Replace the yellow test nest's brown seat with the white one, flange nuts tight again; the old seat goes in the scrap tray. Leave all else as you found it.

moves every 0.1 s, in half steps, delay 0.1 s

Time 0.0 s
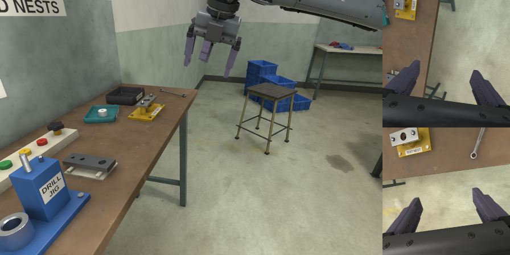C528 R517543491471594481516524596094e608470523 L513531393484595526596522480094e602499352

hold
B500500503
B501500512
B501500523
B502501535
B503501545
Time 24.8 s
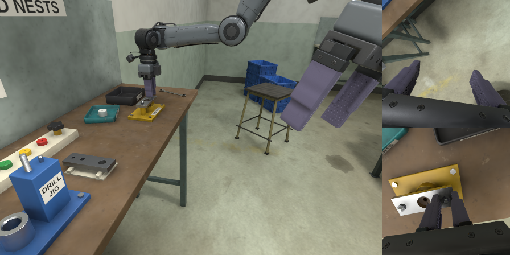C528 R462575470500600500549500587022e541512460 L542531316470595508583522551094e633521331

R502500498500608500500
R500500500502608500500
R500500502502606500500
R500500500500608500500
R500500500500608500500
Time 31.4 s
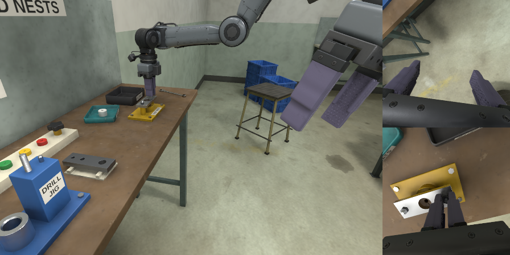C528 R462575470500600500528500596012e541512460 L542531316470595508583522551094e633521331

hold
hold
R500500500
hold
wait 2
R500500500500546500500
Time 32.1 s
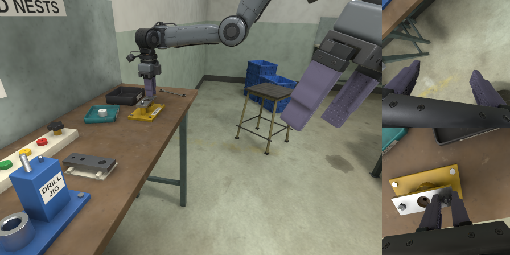C528 R462575470500600500526500597022e541511461 L542531316470595508583522551094e633521331

R500500500500592500500
R502500498500608500500
R500500500502608500500
R498500500502608500500
R498500500500608500500
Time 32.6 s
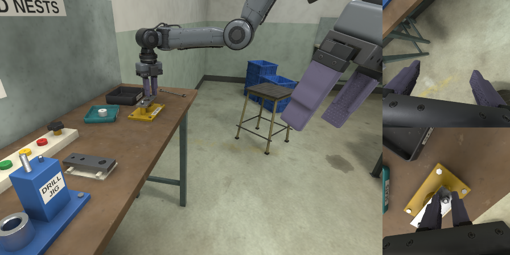C528 R462575470500600500595500532022e546515455 L542531316470595508583521551094e633521331

R500500500500608500500
R502500500502608500500
R500500500502608500500
R500500500500608500500
R500500500500608500500
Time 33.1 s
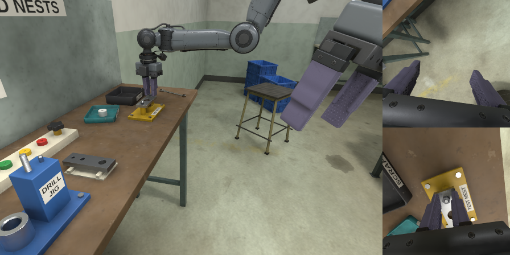C528 R462575470500600500575500434022e550517452 L542531316470595508583522551094e633521331

R500500500500608500500
R500500500500608500500
R500500500500608500500
R500500500502608500500
R500500500502608500500
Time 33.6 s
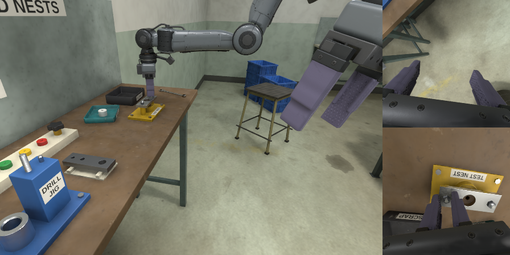C528 R462575470500600499491499400022e551517451 L542531316470595508583522551094e633521331

R500500500500608500500
R500500500500608500500
R500500500500608500500
R498500502500608500500e476490496
R498500500500608500500
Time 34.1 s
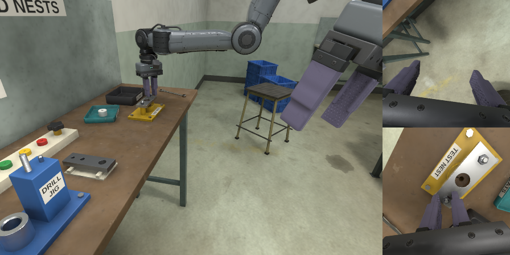C528 R462575470500600500409500458022e547516450 L542531316470595508583521551094e633521331

R498498500500608500500
R502500500500608500500
R502500500500608498500
R500500500500608498500
R498500500502606500500e481490491
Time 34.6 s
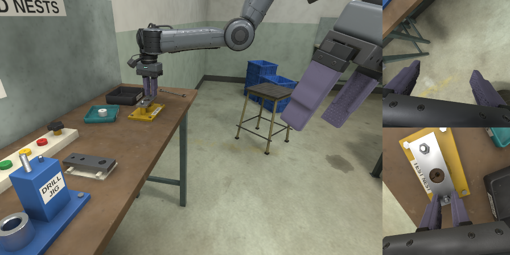C528 R462575470500600499419500558022e539512447 L542531316470595508583522551094e633521331

R500500500502606500500e496498498
R502500502500608500500e498500500
R500500502500608500500e500500502
R498500500500600500478e502500502
R500500500500562500500
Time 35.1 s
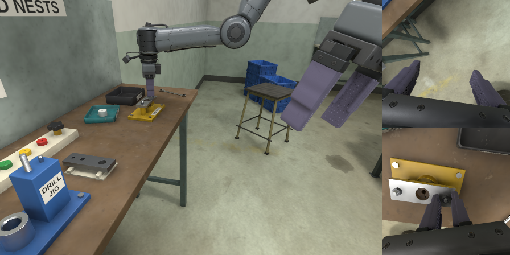C528 R462575470500600500516500599022e538512447 L542531316470595508583522551094e633521331

R500500500500522500500
hold
R500500500500500500500
hold
hold
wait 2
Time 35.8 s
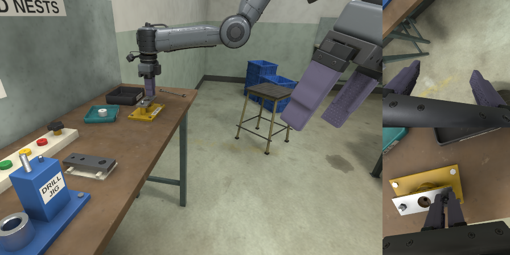C528 R462575470500600500526500597012e538511447 L542531316470595508583521551094e633521331

R500500502500454500500
R500500502500410500500
R500500502500396500500
R500500502500394500500
R500500502500394500500
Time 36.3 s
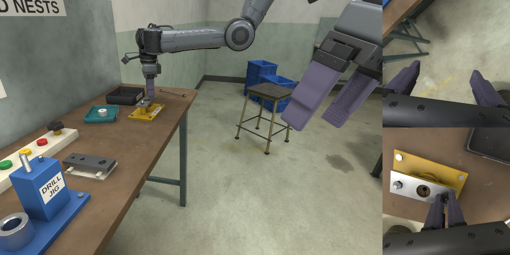C528 R462575470500600500446500584012e544514449 L542531316470595508583521551094e633521331

R500500502500394500500
R500498502500394500500
R500498502500394502500
R500498502500394502500
R500498502502394500500
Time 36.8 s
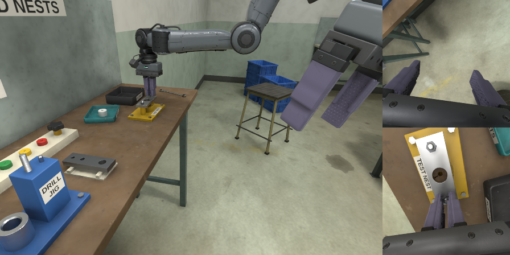C528 R462575470500600499400500508012e549516450 L542531316470595508583521551094e633521331

R500498502502394500500
R500498502500394500500
R500498502500394500500
R500498502500392500500
R500498502500394500500
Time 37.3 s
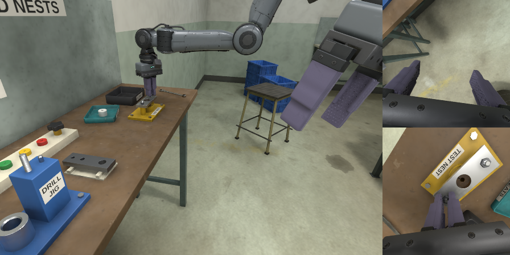C528 R462575470500600500440500420012e551517451 L542531316470595508583522551094e633521331

R500498502500394500500
R500498500500394500500
R500498500500394500500
R500498502500394500500
R500498502500396500500
